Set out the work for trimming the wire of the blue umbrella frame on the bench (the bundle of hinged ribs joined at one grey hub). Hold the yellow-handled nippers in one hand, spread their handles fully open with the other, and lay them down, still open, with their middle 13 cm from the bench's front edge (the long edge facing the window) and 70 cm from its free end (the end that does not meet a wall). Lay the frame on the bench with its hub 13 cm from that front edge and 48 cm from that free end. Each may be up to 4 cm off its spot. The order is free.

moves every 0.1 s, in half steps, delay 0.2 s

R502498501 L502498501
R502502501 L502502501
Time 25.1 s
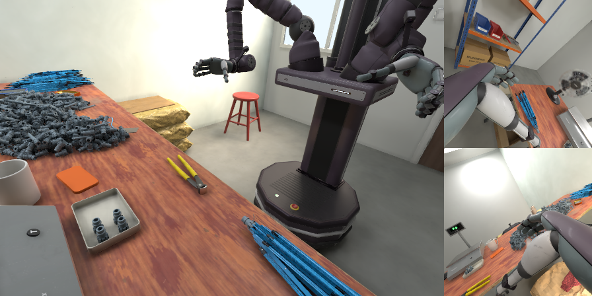C528 R494547489474529408406472517114t515476637i521609641m504609641r487610636l472611618e523460571 L595528372417533455449487585114t515524637i521391641m504391641r487390636l472389618e658427440

R502512501e500514500 L502512501e500514500
R502526501e500528500 L502526501e500528500
R502542501e500544500 L502542501e500544500
R502554501e496556498 L502554501e496554495
R502564501e493566496 L502564501e488560489
R502560501e495562497 L502562501e492558493
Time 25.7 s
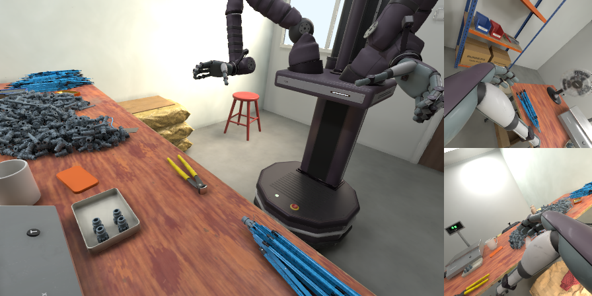C528 R494551489474529408406472517114t515476637i521609641m504609641r487610636l472611618e523464571 L595531372417534455449487585114t515524637i521391641m504391641r487390636l472389618e658430440

R502560501e496562498 L502560501e494558494
R502552501e500556500 L502552501e500556500
R502552501e500556500 L502552501e500556500
R502552501e500554500 L502552501e500556500
R502554501e500556500 L502554501e498556499
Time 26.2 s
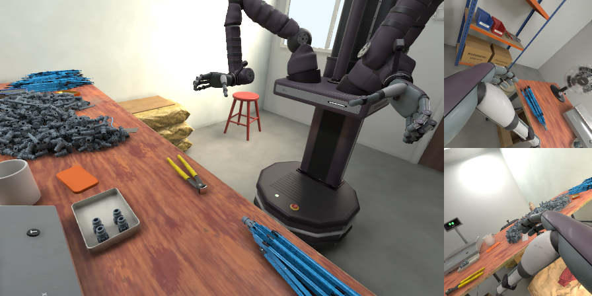C528 R494564489474529408406472517114t515476637i521609641m504609641r487610636l472611618e522478570 L594545372417533455449487585114t515524637i521391641m504391641r487390636l472389618e657444439

R502554501e500556500 L502554501e498556499
R502552501e500554500 L502554501e500554500
R502552501e500554500 L502554501e500554500
R502550501e500554500 L502552501e502554501
R502550501e500552500 L502550501e501554503
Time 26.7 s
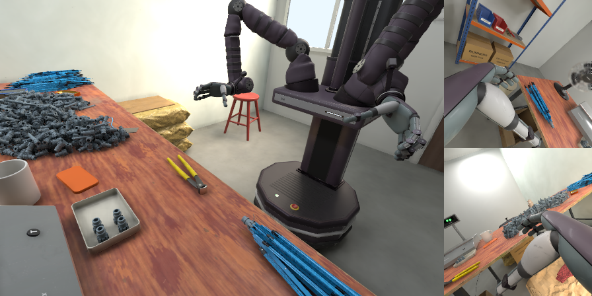C528 R494575489474529408406472517114t515476637i521609641m504609641r487610636l472611618e522489570 L594556372417533455449487585114t515524637i521391641m504391641r487390636l472389618e657455439

R502550501e502552501 L502548501e503552504
R502544501e506546501 L502544501e507550508
R502532501e508534502 L502532501e510542510
L502518501
hold
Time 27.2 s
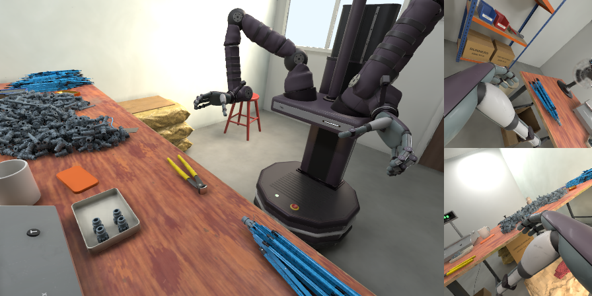C528 R494586489474529408406472517114t515476637i521609641m504609641r487610636l472611618e522499571 L594566372417533455449488585114t515524637i521391641m504391641r487390636l472389618e658466440

hold
hold
R498486487506496501500t500506502i500493500m500493500r500493500l501495503 L482500499497508494500t500494502i500507500m500507500r500507500l501505503
R491468475513494500500t500511502i500488500m500488500r500488500l501490502 L461498501493518487500t500489502i500512500m500512500r500512500l501510503
R485448460521490500500i500488500m500488500r500488500l500490502 L437496502491528479500i500512500m500512500r500512500l500510502
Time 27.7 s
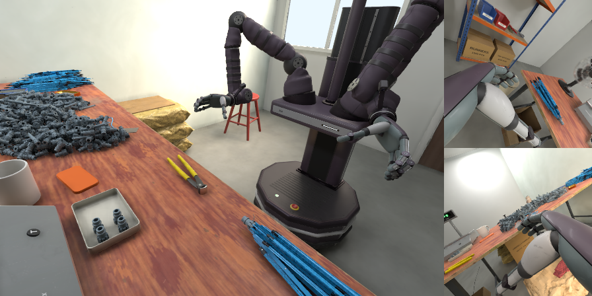C528 R494587489475529408406472517114t515476637i521609641m504609641r487610636l472611618e523499571 L594567372417534455449488585114t515524637i521391641m504391641r487390636l472389618e658467440

R484438450527486501500t500513500i500488500m500488500r500488500l500488500 L424496502489534474500t500487500i500512500m500512500r500512500l500512500
R482430445530484500500t500512500i500488500m500488500r500488500l500489500 L415496502487538470500t500488500i500512500m500512500r500512500l500510499
R480426441531484501500t500512500i500488500m500488500r500488500l500489500 L410496503485540469500t500488500i500512500m500512500r500512500l500511499
R480422439533484502500t500512500i500488500m500488500r500488500l500489500 L408494502485540469500t500496501i500503500m500502500r500506500l500506500
R479420438533484502500t500512500i500488500m500488500r500488500l500489500 L407494504487540470500t500497500i500503500m500504500r500503500l500504500
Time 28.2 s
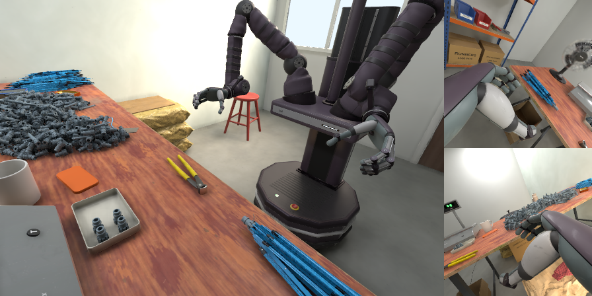C528 R492579482481541411405470507082t515494640i521591641m504591641r488591636l473593621e532486569 L582568373415543468464499593082t515506640i521409641m504409641r488409636l473406621e656467440

R479422438533484502500t500511500i500488500m500488500r500488500l500489500 L407494504487538470500t500494500i500503500m500502500r500501500
R479426438534484500500t500508500i500488500m500488500r500488500l500489500 L407496504487538470500t500498499i500503500
R480432437534484500500t500505500i500488500m500488500r500488500l500488500 L405498503487538470500t500496500i500504500m500502500
R478436436534484500500t500504500i500488500m500488500r500488500l500488500 L402498504487540470500t500502500i500499500m500501500
R479444434533484502500t500505500i500495500m500495500r500495500l500493500 L400500505485540469500i500499500
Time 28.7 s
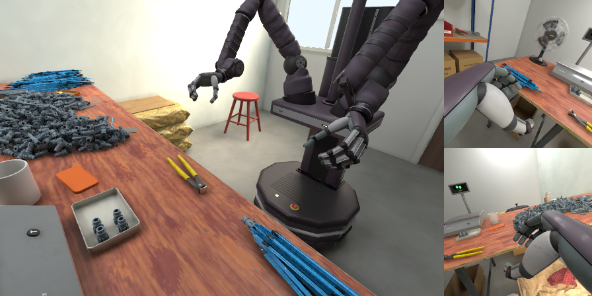C528 R487565469491560421405470489046t515511640i521571641m504572641r488572636l473576621e547473568 L564568375420558486492513599066t515497640i521417641m504416641r488416636l473414621e650468440

R477452433533484502500t500507500i500495500m500495500r500495500l500494500 L399502507485540469500
R478460431534484500500t500510500 L397506506485540469500
R477468429534484500500t500503499i500496499m500497499 L397506506487540470500
R476474430533484502500t500504500i500499500m500499500 L394508506487540470500
R475484429533484502500t500504499i500498499m500498499 L391512507485538469500
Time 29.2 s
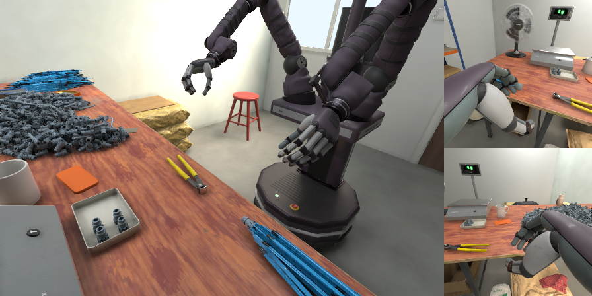C528 R483555455500578438408476469022t515522640i521559641m504559641r487560636l473562621e547472564 L542570376434575501526521594067t515499640i521417641m504417641r488416636l473414621e636472440

R475492429533484502500t501511498i500495498m500497499e444546447 L389516508485538469500
R476502426534484500500t500502500i500499500m500499500 L386518509485538469500
R478512422532484499500i500503501m500501501 L386520509487540470500
R479518421531484501500m500502501 L386522509487540470500
R478524422531484501500 L383524510486538472500
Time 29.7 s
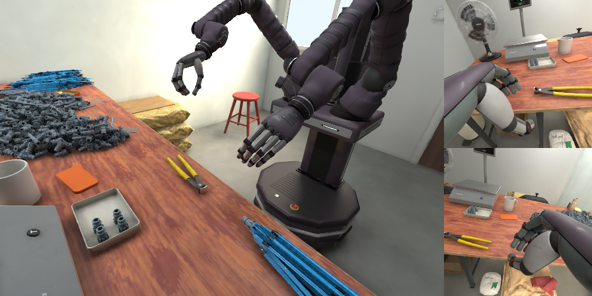C528 R478553442505591458412484455013t516528639i521555640m504557640r487559636l473562621e535482554 L520573378454588509555521581067t515499640i521417641m504417641r488416636l473414621e617481442

R478526422533484502500 L383526510486538472500
R478526427530484503500 L383526510486538472500
R482524433527486501500 L391526509486536472500
R487520445522488501500 L405522508487532477500
R490516456518490501500 L425516507490524481500
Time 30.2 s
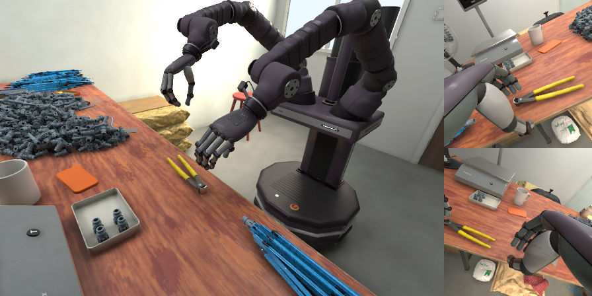C528 R473558428509597478418495444018t515526639i521559641m504558641r487559636l473562621e529493538 L500579380474596511577514562067t515499640i521417641m504417641r488416636l473414621e602495441

R495510472512494502500 L455508503494516490500
hold
hold
hold
hold
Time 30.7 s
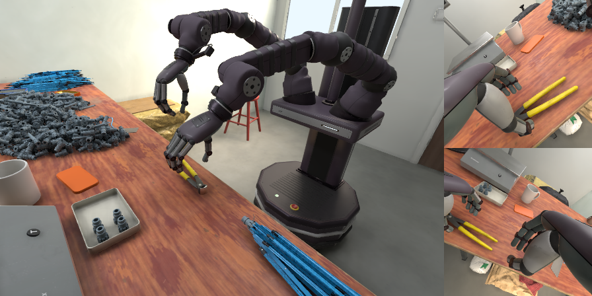C528 R471562420509599491421502438018t515526639i521559641m504558641r487559636l473562621e527502524 L486583381488599508588507548067t515499640i521417641m504417641r488416636l473414621e591516440

R503498499
L501508503500500500500
L500528509501498498500
R502498501 L501546512
L501552510
L502548505501500498500
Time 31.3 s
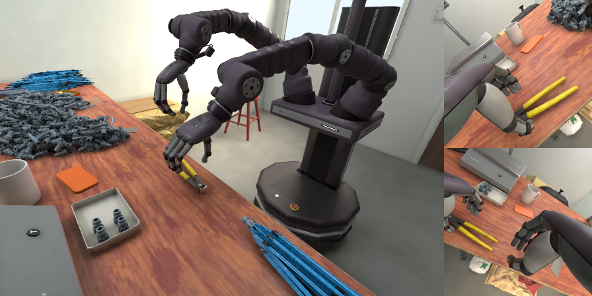C528 R471562420509599491421502438018t515526639i521559641m504558641r487559636l473562621e527502524 L485585381488599508588506548067t515499640i521417641m504417641r488416636l473414621e590518440

L504538502
L504528502
hold
hold
hold
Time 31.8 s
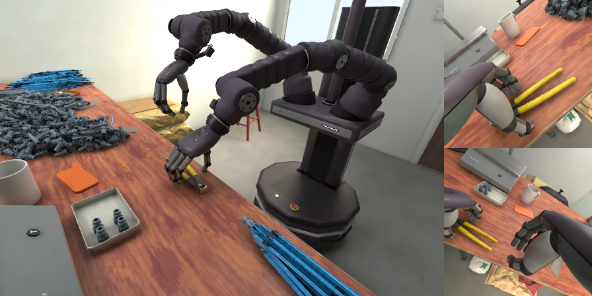C528 R471562420509599491421502438018t515526639i521559641m504558641r487559636l473562621e527502524 L485594382489599508588505548067t515499640i521417641m504417641r488416636l473414621e589521440

hold
L504500502t500488500i500512500m500512500r500512500l500512500
L505498503
L507498504501500498500i500512500m500512500r500512500l500512500
L510498507502500496500t500494500i500501500
L511500508503500495500t500496500r500504500
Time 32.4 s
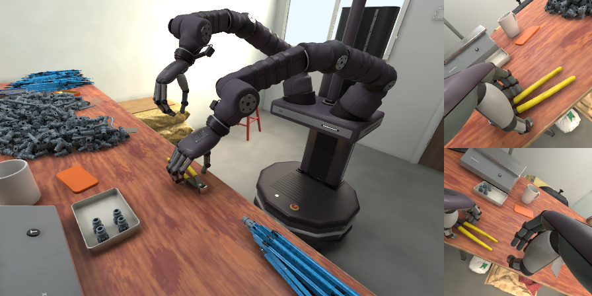C528 R471562420509599491421502438018t515526639i521559641m504558641r487559636l473562621e527502524 L486594382490599508588505548051t515492640i521426641m504426641r488425636l473423621e589521440

L513500509503500495500t500507500i500502500r500506500l500505500
L511500508503500495500t500502500i500506499m500502499
L511500506t501494499i500510498m500504498
Lt501485498i499511497m500505498
Li499508498
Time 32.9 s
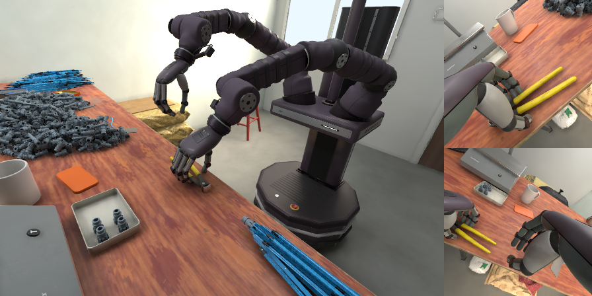C528 R471562420509599491421502438018t515526639i521559641m504558641r487559636l473562621e527502524 L487594384493599510588501548043t515490640i521431641m504432640r488435636l473432621e589520440

Lt500489498i499510498m500507500r500506500l500507500
Lt500498500i500506500m500504501r500507500
Lt500502500i500504500m500503501
Lt500502500m500501500r500502500
Lt500495500i500504499m500501500
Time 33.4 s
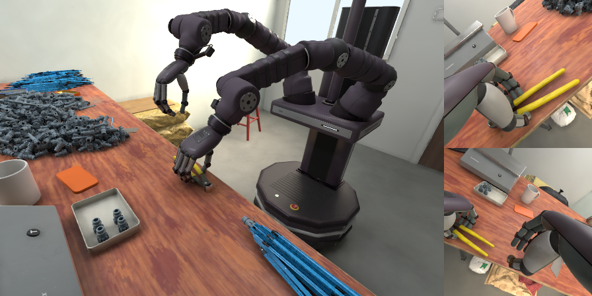C528 R471562420509599491421502438018t515526639i521559641m504558641r487559636l473562621e527502524 L488594384494599510588501548034t515485639i521435640m504437640r488440636l473438621e589519440

Lt500487498i500506498m500502499
L504500502t501481497i500509497m500504499
hold
R503502495 Lt501481497i499512497m500506499r500503499l500503500
R504512484
R504522472 L504492502
R507532463 L504482505
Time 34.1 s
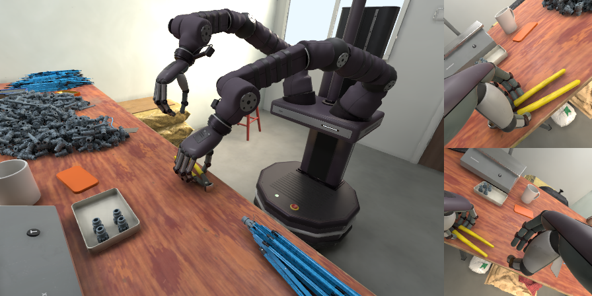C528 R471562420509599491421502438018t515526639i521559641m504558641r487559636l473562621e527503523 L488594384494599510588501548033t516485639i521436641m504438640r487442636l473441621e589519440

R506536455 L503472506505500503500
R507540454 L501464510510500507500
R507540454 L501468514518502512500
R508538456 L500474516524502515500
R506534460 L499478518524500518500
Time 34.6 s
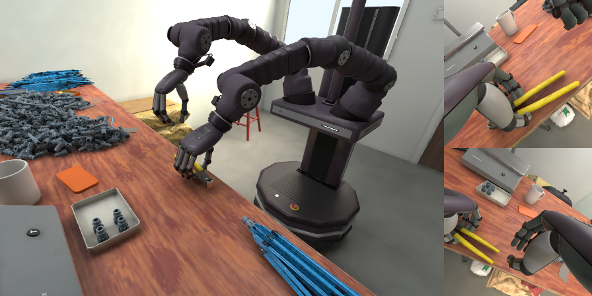C528 R471569412509599491421502438018t515526639i521559641m504558641r487559636l473562621e528511515 L488591385492599513588501548033t516486639i521437641m504439641r487442636l473442621e591516439

R505528466498500499500 L499482518524500518500
R505524473 L500490516521500516500
R504518480 L501498512517500511500
R506512485 L500506509
L502504505507500504500
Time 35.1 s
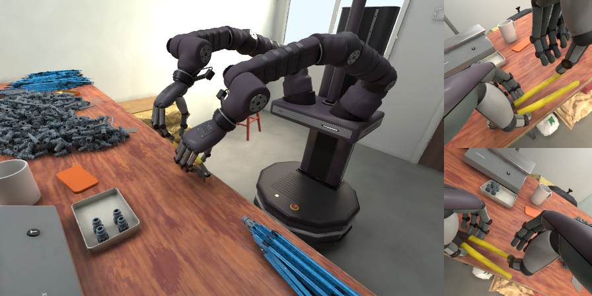C528 R472575405510599491421502438018t515526639i521559641m504558641r487559636l473562621e529517508 L487587389482594528588503548033t516486639i521437641m504439641r487442636l473442621e595515434

Lt500481497m500506498
hold
R502498501
hold
hold
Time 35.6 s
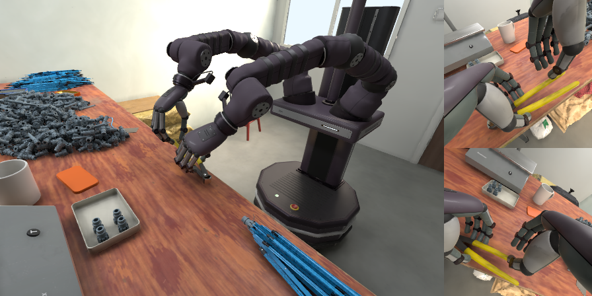C528 R472577403510599490421502438018t515526639i521559641m504558641r487559636l473562621e530520506 L487588390479592533588503548033t515486640i521437641m504439640r487442636l473442621e596516432

hold
hold
R503496504 L504496502
hold
hold
L504496502t500481497m501507497r500501500
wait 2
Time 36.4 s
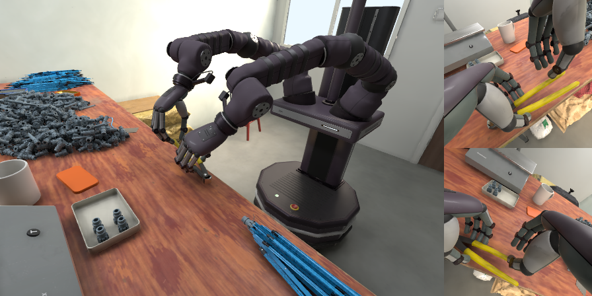C528 R472577403510599490421502438018t515526639i521559641m504558641r487559636l473562621e530520506 L487588390479592533588503548033t515486640i521437641m504439640r487442636l473442621e596516432

hold
R507518508495506497500
R513536514492508493500
R514548512492508493500
R511542506
